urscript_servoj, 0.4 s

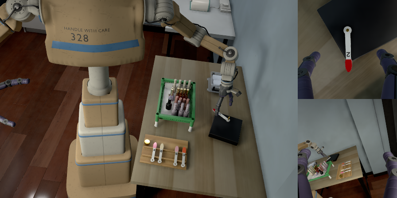R joints 34 49 -3 87 -78 38 154, 427 -246 478, 23 97 -7, 87 -24 -43, 126, tips 0 -74 146, 0 74 147. L joints -32 41 49 76 -69 -35 155, 135 653 91, 17 11 -98, 55 -83 1, 104, tips 0 62 150, 0 -59 151. Torso joints 633. Base. Camera 1113 33 1123, -71 15 -69, 14 99 7
servoj([0.5918, 0.8520, -0.0512, 1.5232, -1.3631, 0.6636, 2.6876]) # right
rq_move(0) # right
set_thumb([0.000, -0.074, 0.146]) # right
set_index([0.000, 0.074, 0.147]) # right
servoj([-0.5515, 0.7093, 0.8559, 1.3185, -1.2114, -0.6158, 2.6976]) # left
rq_move(44) # left
set_thumb([0.000, 0.062, 0.150]) # left
set_index([0.000, -0.059, 0.151]) # left
set_torso([0.633])
set_base([0.000, 0.000, 0.0000])

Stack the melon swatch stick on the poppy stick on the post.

rq_move(89) # left
set_thumb([0.000, 0.053, 0.152]) # left
set_index([0.000, -0.044, 0.153]) # left
set_base([0.000, 0.000, -0.0001])
